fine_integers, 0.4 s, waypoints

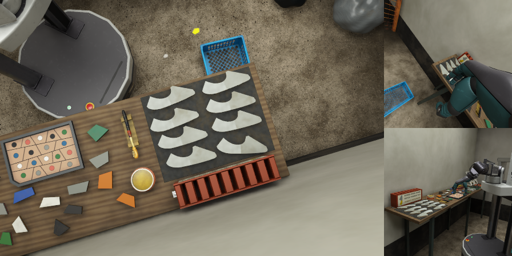R 569 340 1046, 3 -6 -100, 89 -45 6, 57, tips 15 12 122, 21 86 123, 4 81 123, -12 82 120, -28 85 106. Base. Camera 809 -178 2144, -4 8 -100, 90 44 0
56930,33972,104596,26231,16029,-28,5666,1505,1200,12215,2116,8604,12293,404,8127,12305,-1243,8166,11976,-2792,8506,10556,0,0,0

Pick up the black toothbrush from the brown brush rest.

56500,26087,102539,27794,11832,-187,3522,1508,2185,12224,2115,7246,12317,406,7010,12304,-1243,7034,11979,-2744,7272,10803,-1,0,0
